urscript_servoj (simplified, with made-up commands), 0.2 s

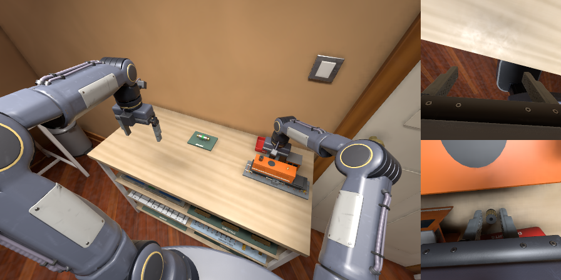R joints 2 62 17 61 -39 66 36, 617 -140 14, 0 0 -100, 19 98 0, 29. L joints 8 7 0 89 -20 82 -6, 409 354 264, 0 0 -100, 0 -100 0, 110. Torso joints 448. Base. Camera 51 20 683, 67 17 -72, 25 -97 0
right: servoj([0.0345, 1.0825, 0.3045, 1.0714, -0.6795, 1.1549, 0.6365])
right: rq_move(188)
left: servoj([0.1424, 0.1196, -0.0038, 1.5484, -0.3486, 1.4294, -0.1046])
left: rq_move(0)
set_torso([0.448])
set_base([0.000, 0.000, 0.0000])

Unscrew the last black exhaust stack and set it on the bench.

right: servoj([0.0188, 1.0468, 0.3040, 1.0633, -0.6582, 1.1965, 0.6609])
set_base([0.000, 0.000, -0.0002])
